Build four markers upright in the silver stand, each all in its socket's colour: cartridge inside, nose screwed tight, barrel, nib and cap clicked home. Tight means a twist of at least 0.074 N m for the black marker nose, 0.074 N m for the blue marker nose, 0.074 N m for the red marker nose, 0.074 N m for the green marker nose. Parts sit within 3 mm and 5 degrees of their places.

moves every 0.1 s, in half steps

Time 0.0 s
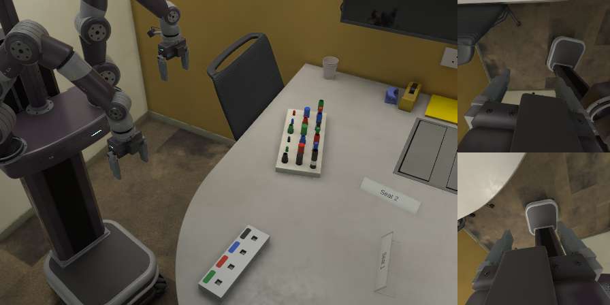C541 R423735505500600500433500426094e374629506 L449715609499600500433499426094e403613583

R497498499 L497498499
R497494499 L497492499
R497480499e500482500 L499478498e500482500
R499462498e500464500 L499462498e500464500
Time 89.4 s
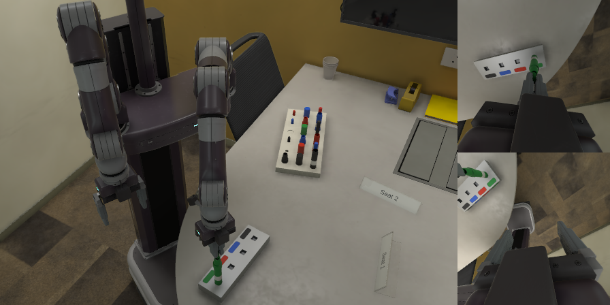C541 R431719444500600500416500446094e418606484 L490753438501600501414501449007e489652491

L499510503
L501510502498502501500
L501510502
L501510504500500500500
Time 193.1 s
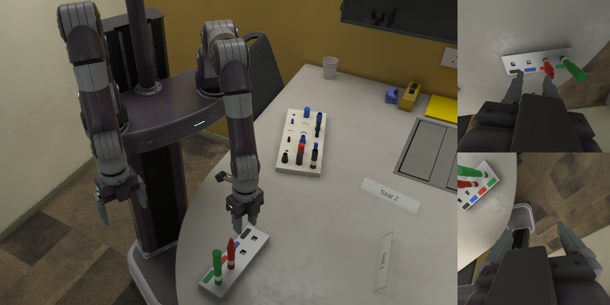C541 R431719445500600500416500446094e418606484 L512749458500600500420500440042e501638501

L593508563500488500500
L591512567500486500500
L589512571502484499500
L585512576501484497500
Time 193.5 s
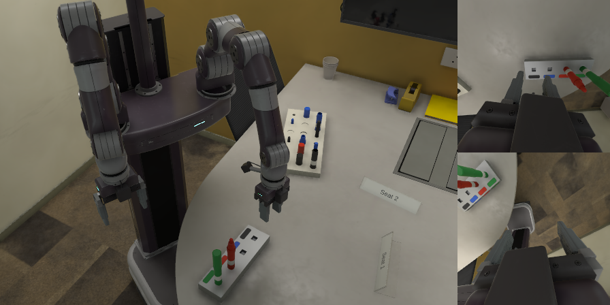C541 R431719444500600500416500446094e418606484 L531751472500600500427500432042e513636506

L582514580499486498500
L577514583500486500500
L573514586502484499500
L569514588502484499500
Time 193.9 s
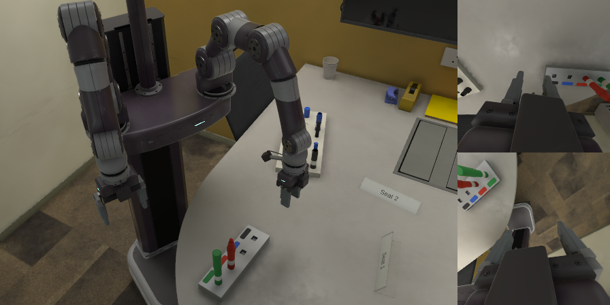C541 R431719445500600500416500446094e418606484 L547754489500600499435499424042e525636515

L565514593502486499500
L560514597502486499500
L554514598501486497500
L547514601502484499500
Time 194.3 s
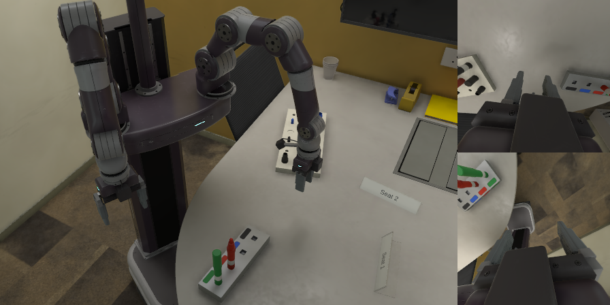C541 R431719445500600500416500446094e418606484 L559757508500600499443499418042e535636525

L542514605502484499500
L538514607502486499500
L532514609502486499500
L526514610502484499500
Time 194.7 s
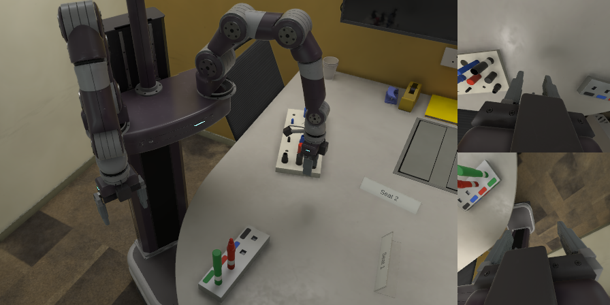C541 R431719445500600500416500446094e418606484 L567760530500600499452499412042e544638539

L519514610502484499500
L513512612502486499500
L508512613502486499500
L504512613500486500500
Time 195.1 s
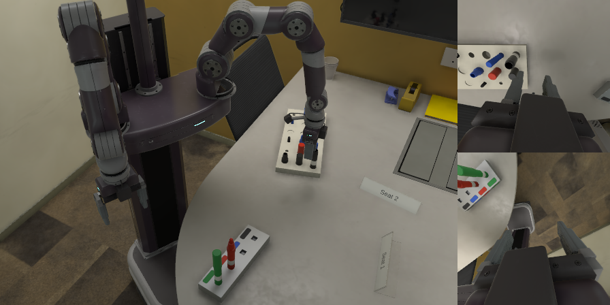C541 R431719445500600500416500446094e419606484 L570763553500600499462499408042e549639554

L499514614500484500500
L495518614502486499500
L492524609503490501500
L490534589503494501500
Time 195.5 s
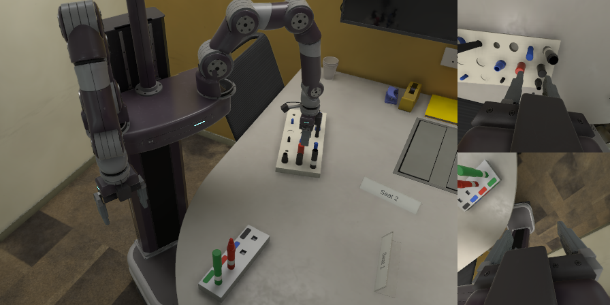C541 R431719445500600500416500446094e419606484 L569767576499600498470498405042e551643572

L490542564
L492540539
L495530518
L496516505
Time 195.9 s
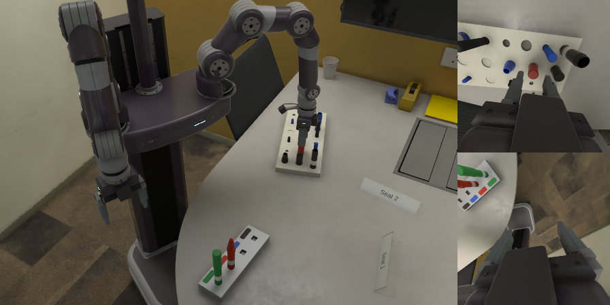C541 R432719445500600500416500446094e419606484 L569775583499600499471499404042e552650579

hold
hold
hold
hold
hold
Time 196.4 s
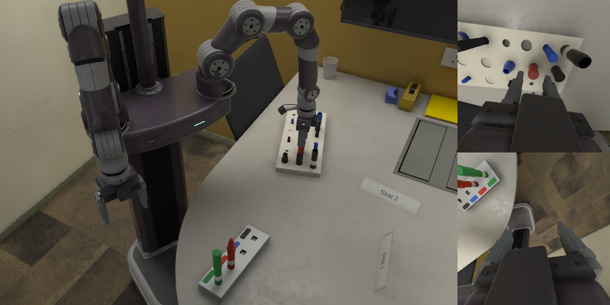C541 R431719445500600500416500446094e419606484 L568775583499600499471499404042e553650579

hold
L496498498
hold
hold
hold
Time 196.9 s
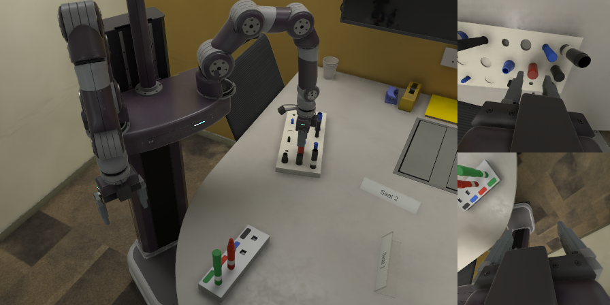C541 R431719445500600500416500446094e419606484 L568775582499600499471499404042e552650579

L497506499
L496516501
L496526501502498499500
L496532501
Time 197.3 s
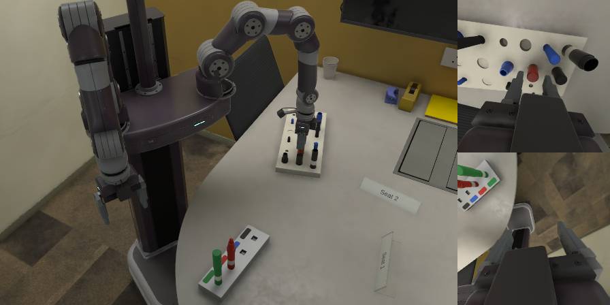C541 R431719445500600500416500446094e419606484 L568780582500600500471500404042e553653579

L497528499
L498520501
hold
hold
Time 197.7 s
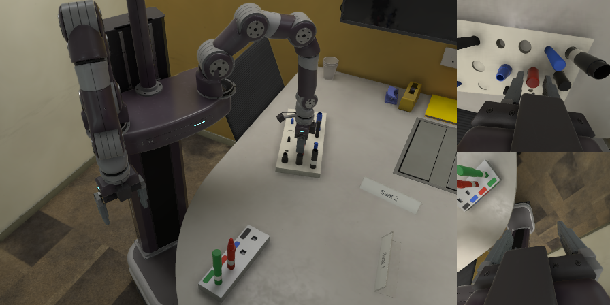C541 R431719445500600500416500446094e419606484 L568783582500600500471500404042e555658580

L497498499
L497498499500500500460
L497498499500500500460
L499498498500500500470
hold
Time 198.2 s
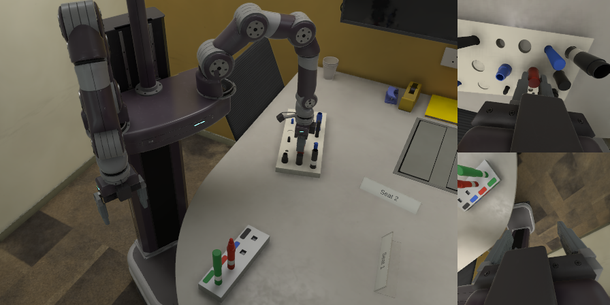C541 R431719445500600500416500446094e419606484 L568783582500600500471500404024e555658579

hold
L498498501
hold
hold
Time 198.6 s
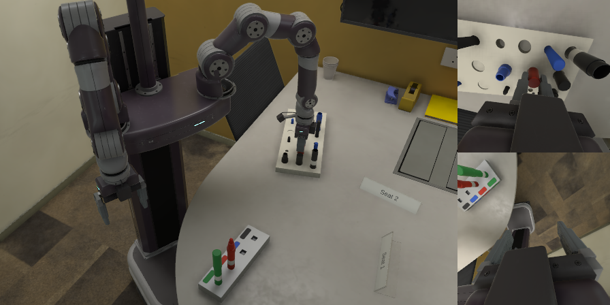C541 R431719445500600500416500446094e419606484 L568783582500600500471500404024e555658579

hold
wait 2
L497488499
L497474499
L499452496
